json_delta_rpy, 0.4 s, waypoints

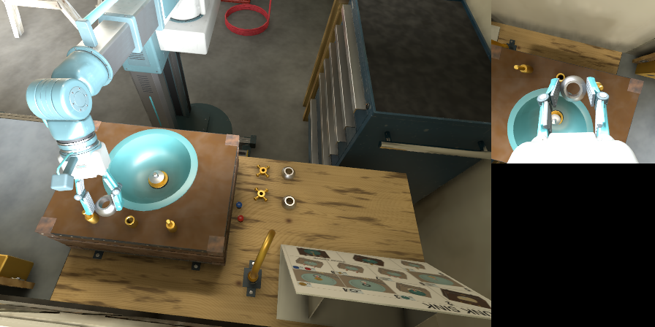R 59 -788 264, 14 -48 -87, -96 -27 0, 47. Camera 362 -970 823, -3 49 -87, 99 11 3

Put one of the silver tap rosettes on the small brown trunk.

{"arm": {"position": {"x": -59.6, "y": -10.8, "z": -8.1}, "rotation": {"roll": -0.3, "pitch": 0.3, "yaw": -3.7}, "grip": 0.39}}
